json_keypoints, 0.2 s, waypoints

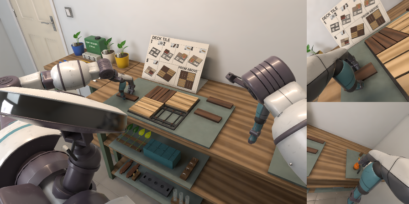R 644 -265 277, 0 0 -100, 97 -26 0, 119, tips 21 -14 152, 30 130 154, 6 130 155. L 718 541 33, 1 0 -100, -98 -20 -1, 40, tips 21 -26 153, 30 -86 154, 6 -87 154. Base. Camera 56 -382 753, 56 59 -57, 70 -72 -6
{"right": {"points": [643.2, -265.0, 396.7, 576.4, -246.8, 276.5, 710.6, -283.2, 276.9], "thumb": [21.3, -13.6, 151.9], "index": [29.9, 129.6, 153.6], "middle": [5.7, 130.3, 154.5]}, "left": {"points": [716.7, 540.9, 152.6, 688.0, 535.3, 32.3, 747.2, 547.2, 32.8], "thumb": [21.4, -25.7, 153.2], "index": [30.2, -86.1, 154.3], "middle": [5.6, -86.7, 154.0]}, "base": [0.0, 0.0, 0.000]}

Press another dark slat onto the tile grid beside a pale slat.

{"right": {"points": [644.3, -264.5, 396.5, 577.4, -246.3, 276.4, 711.6, -282.7, 276.7], "thumb": [21.2, -13.5, 151.9], "index": [30.0, 129.5, 153.6], "middle": [5.7, 130.2, 154.5]}, "left": {"points": [717.1, 541.1, 162.5, 696.7, 537.3, 42.3, 740.6, 546.2, 42.9], "thumb": [22.4, -39.3, 151.2], "index": [29.1, -79.1, 153.3], "middle": [5.6, -82.9, 153.1]}, "base": [0.1, 0.0, 0.000]}
